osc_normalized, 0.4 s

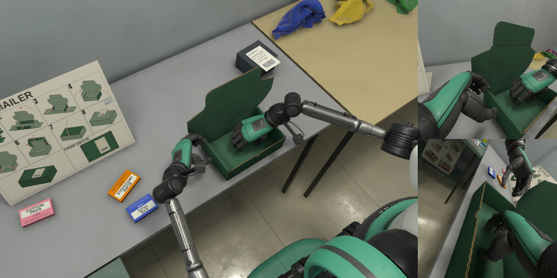R 525 28 819, 13 2 -99, 20 98 5, 47, tips 15 15 124, 21 77 125, 4 77 125, -12 78 121, -28 80 109. L 544 188 899, 2 -73 -69, -96 19 -22, 47, tips 15 -16 124, 21 -78 125, 4 -78 125, -12 -78 121, -27 -80 109. Base. Camera 124 456 1777, 44 -29 -85, -52 -85 2

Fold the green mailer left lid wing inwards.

[0.000, 0.000, 0.000, 0.000, 0.000, 0.000, 0.07, 0.000, 0.000, 0.000, 0.000, 0.000, 0.000, 0.000, 0.000, 0.000, 0.000, 0.000, 0.000, 0.000, 0.000, 0.000, 0.102, 0.057, -0.023, -0.259, 0.255, 0.241, 0.02, 0.000, 0.000, 0.000, 0.000, 0.000, 0.000, 0.000, 0.000, 0.000, 0.000, 0.000, 0.000, 0.000, 0.000, 0.000, 0.000, 0.000, 0.000]
